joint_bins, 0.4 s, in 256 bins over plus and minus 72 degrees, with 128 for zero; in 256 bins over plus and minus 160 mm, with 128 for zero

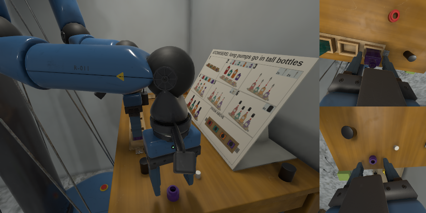R joints 22 -2 88 0 -86 -119, 394 -340 46, 0 0 -100, 99 12 0, 61. L joints -54 11 74 0 -86 54, 331 -124 59, 0 0 -100, 0 -100 0, 61. Torso joints 783. Base. Camera 341 -562 315, 14 91 -40, 98 -18 -5

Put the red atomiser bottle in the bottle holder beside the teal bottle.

128 128 128 128 128 128 165 130 125 146 128 113 124 165 128 128 128 128
